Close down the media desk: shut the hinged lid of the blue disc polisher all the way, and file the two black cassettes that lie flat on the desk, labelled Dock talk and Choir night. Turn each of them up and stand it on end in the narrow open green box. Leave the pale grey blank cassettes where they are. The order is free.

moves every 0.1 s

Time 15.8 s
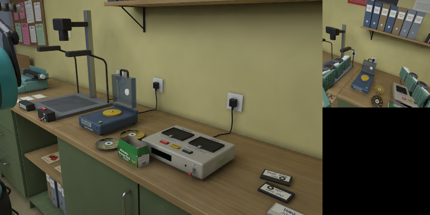C518 R374498497552507585585498448116

R499499500
R501501504500500502500
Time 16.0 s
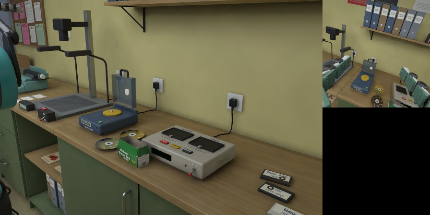C518 R374498497552507585585498448116

R505504510499501504475
R510508520498502509500
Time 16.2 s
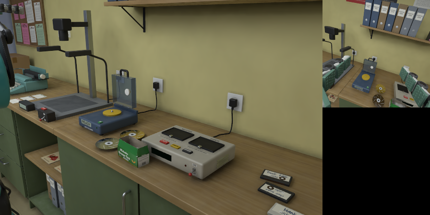C518 R376499500552510585585501447116

R516513530497503515460
R522518540497505521460
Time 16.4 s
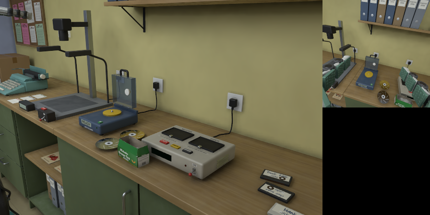C518 R380503507553519583583511445116

R526521548498507525460
R528522552500509528460
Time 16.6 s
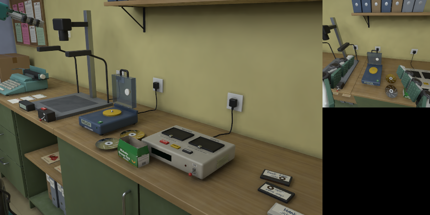C518 R386508518553530579576526440098

R528523553502511530460
R528523552503513529460
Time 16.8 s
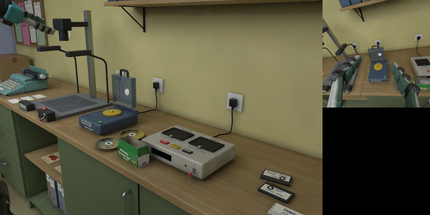C518 R392513530552540575562542434070

R529523552503514528460
R529523552503515526472
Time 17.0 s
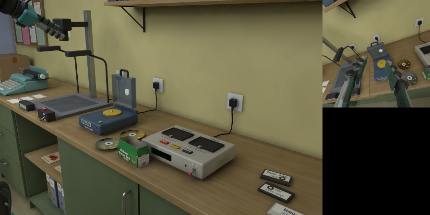C518 R398518541551549571545555430040

R528522553503516525500
R528522553504516523500
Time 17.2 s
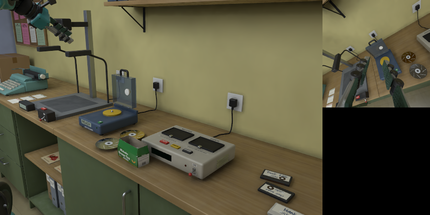C518 R404523553549557566526563427034

R529522552504516520500
R529522551503515518500
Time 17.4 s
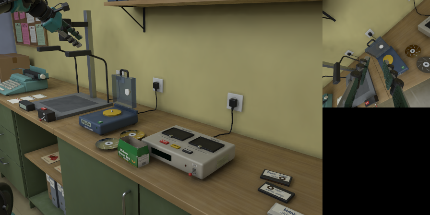C518 R411528564548562562508567426034

R528522552503515517500
R528522552503514515500
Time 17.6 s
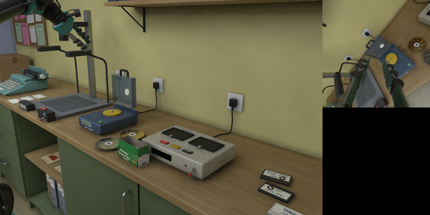C518 R417533576547567558491569428034

R528521551503513513500
R529521550503513511500
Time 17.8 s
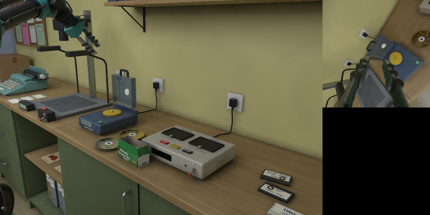C518 R423538587546570554477568431034

R529522550503513510500
R529524549504512509500
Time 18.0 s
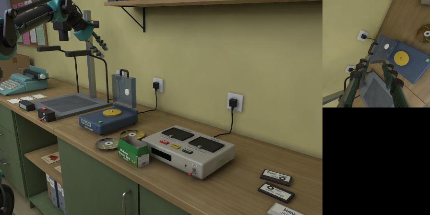C518 R430544598545573551466568435034

R528526547504511508500
R527526541504509506500
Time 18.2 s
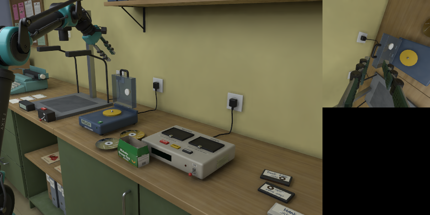C518 R436550609545574550457567440034

R524526534504508504500
R518522524503506503500
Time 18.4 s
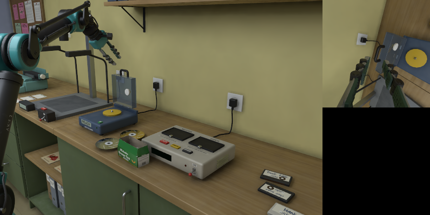C518 R441556616546574549451567444034

R511515514502503502500
R505507506
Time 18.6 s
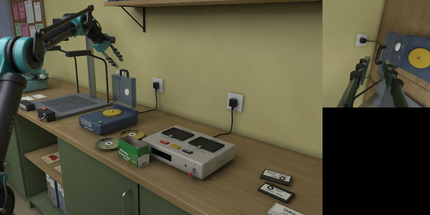C518 R443559618546574549449567446034

R502501501500501500500
R500499499
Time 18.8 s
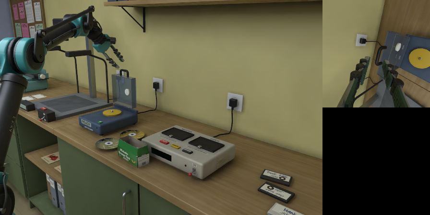C518 R444559619546575548449567446034

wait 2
R499498499
R499498499
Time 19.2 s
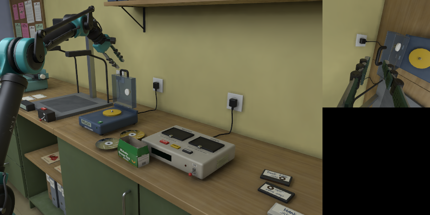C518 R444559619546575548449567446034

R498497498
R498496498
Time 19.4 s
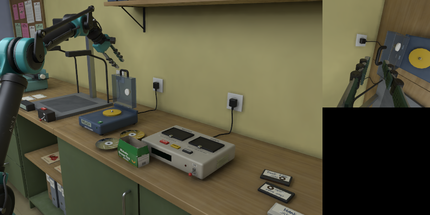C518 R443559618546575548449567446034

R499497498
hold
hold
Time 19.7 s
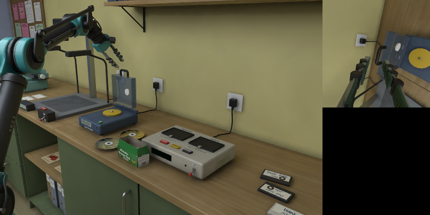C518 R443559618546575548449567446034

R501502500
R503506502
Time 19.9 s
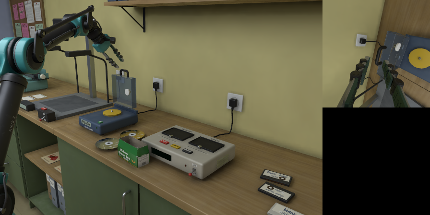C518 R443559619546575548449567446034

R507512506
R509517508
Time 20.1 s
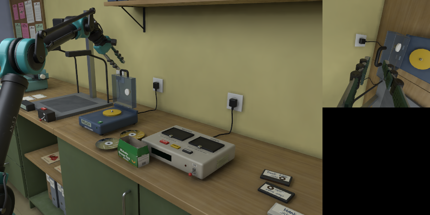C518 R445562620546574548449567446034

R510517509
R508514508501500500474
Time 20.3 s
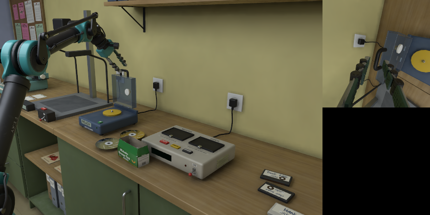C518 R447567622546574548449567446034

R505509505
R502504502
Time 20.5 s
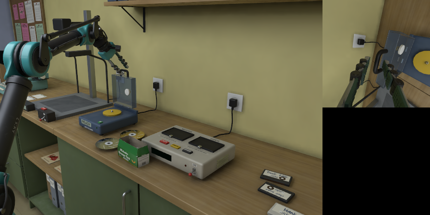C518 R449569624546574549449567446034

hold
R500499500
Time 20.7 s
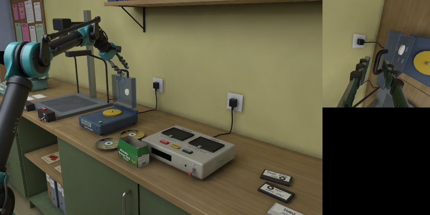C518 R449570624546574549449567446034

hold
hold
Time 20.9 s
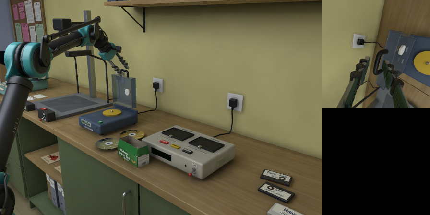C518 R449570624546574549449567446032

hold
hold
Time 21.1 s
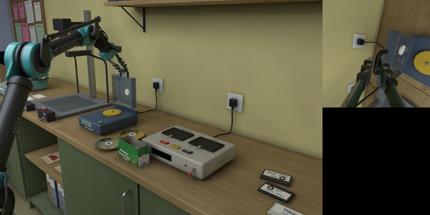C518 R449570624546574549449567446011

hold
R495498494
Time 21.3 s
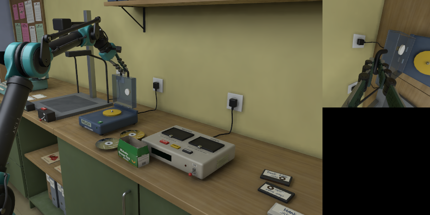C518 R449570624546574549449567446011

R491498489500500499497
R484500483
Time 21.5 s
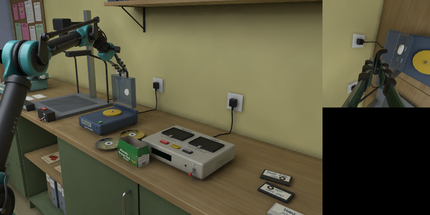C518 R447570622546574549449568447011

R478503477500499499500
R473507471500499499500
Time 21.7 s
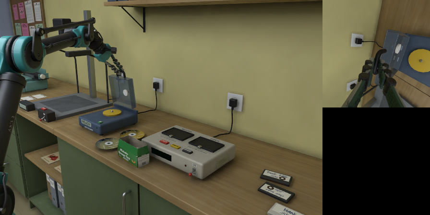C518 R443571618547573550450569447011

R470512467500500499500
R469517467500500499500
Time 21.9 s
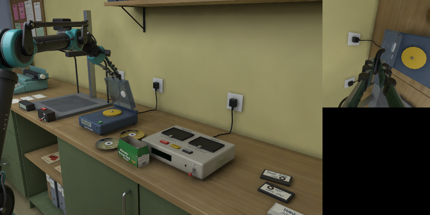C518 R437573611548572551450570448011

R470521468500500499500
R472525470500500499500
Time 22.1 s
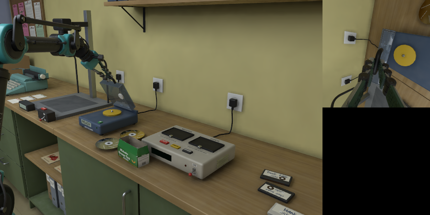C518 R430578604549571552451571449011

R474528472501500499500
R476532475501500499500
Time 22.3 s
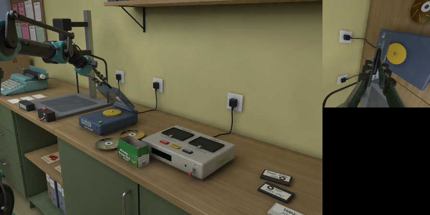C518 R425584598550569552453572450011

R478535477
R481537480501500500505
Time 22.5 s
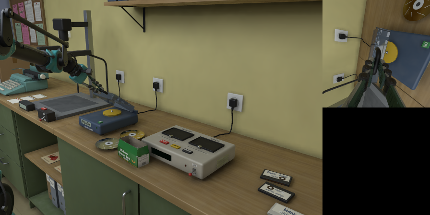C518 R420592593551568553454573450011

R485537484
R488535487501500500500
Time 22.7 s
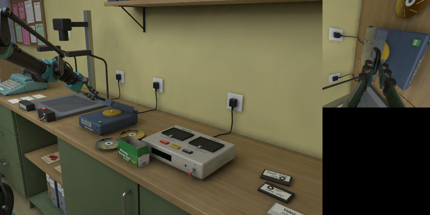C518 R417601590551567554455574451011

R491532490
R493527493
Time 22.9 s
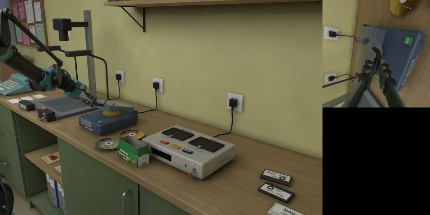C518 R415608588552566554455575451011

R495521495500500501500
R497516497501500501500
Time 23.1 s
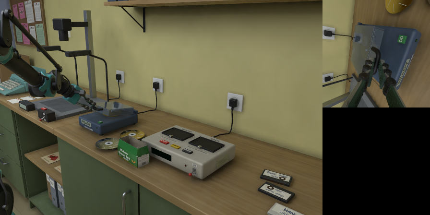C518 R414614587552566554456575451011

R498511498
R498508498
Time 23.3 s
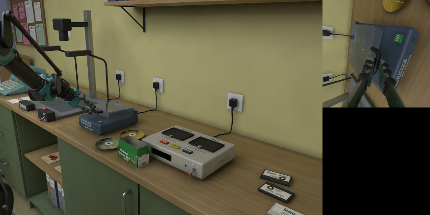C518 R414617587552565555456576452011

R499507499
R499506499
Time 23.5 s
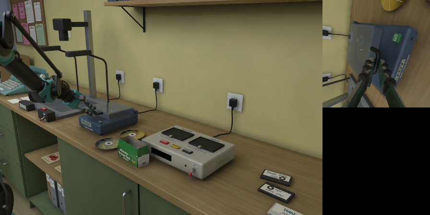C518 R414618587552565555456576452011

R499504499
R499502499
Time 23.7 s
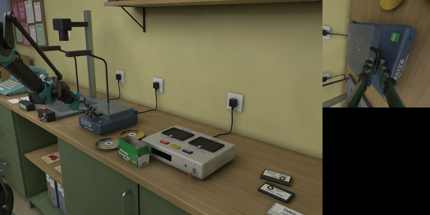C518 R414620587552566555456575452011

R499501499
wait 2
R499499499500500501511
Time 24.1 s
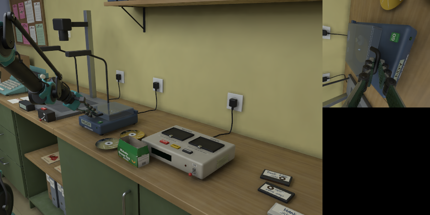C518 R414620587552565555456576452011

R499497499
R497495498
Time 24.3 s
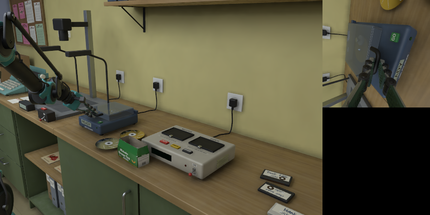C518 R414620587552566555456575452013

R496491495
R495484490499500499500
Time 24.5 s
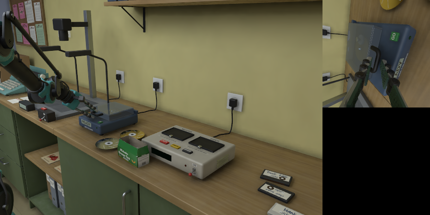C518 R413618586551566555455575452022

R496476485497499498515
R503470478495499496500
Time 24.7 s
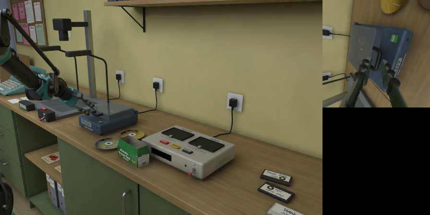C518 R412614583552566554457575450027

R513467472493500495533
R527469468492501495500
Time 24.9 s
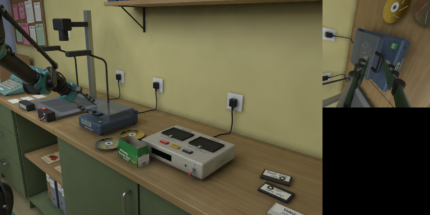C518 R415607577554567550459574446043

R540473467491502496538
R549478468491503496500
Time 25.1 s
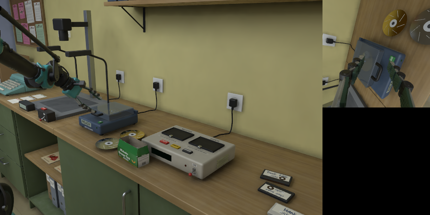C518 R423601570557569545461571441067

R554482469492503496516
R556486470492504497500
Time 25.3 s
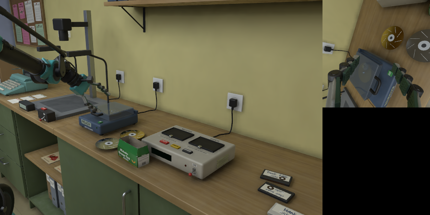C518 R435597564559570540461568438083

R556489469492505498500
R557491470492505498500
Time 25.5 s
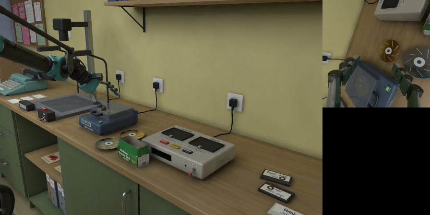C518 R447595557561572533460564435083

R557492469493505498500
R557493469493504498500
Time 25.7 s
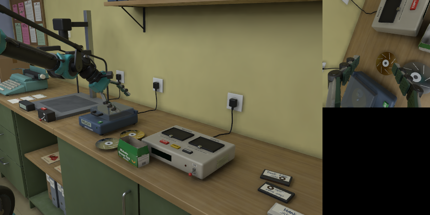C518 R459594551563573527458561433083

R557495469492504498500
R558497470492505499500
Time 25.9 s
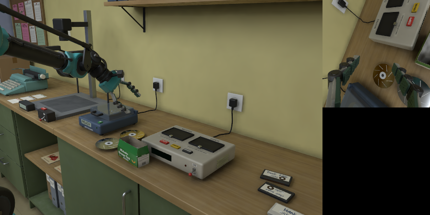C518 R472593544564574521457557430083

R558497470493505499500
R557498470493504499500
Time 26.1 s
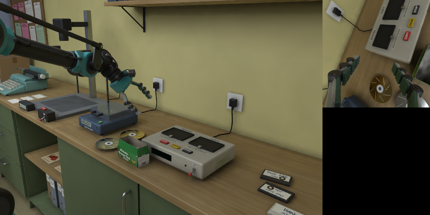C518 R485592538564575515455554429083

R557499470492504499500
R558499469492504500500
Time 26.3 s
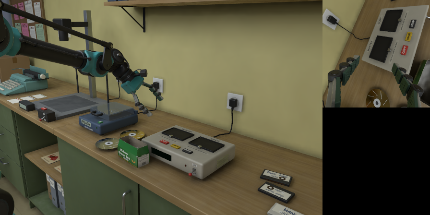C518 R497592532565576509453549427083

R558500470492503500500
R557501470492503500500
